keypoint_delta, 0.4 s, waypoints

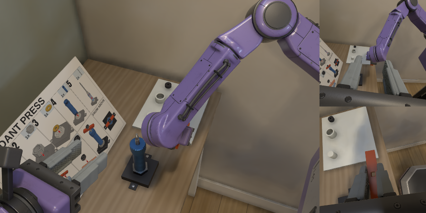R 56 717 544, 26 78 56, 91 0 -42, 19. L -121 431 278, 46 31 84, 88 0 -48, 42. Base. Camera 871, 0 74 67, 100 1 0

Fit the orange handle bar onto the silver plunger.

R420424421500499497487499507 L500500500 B500500500
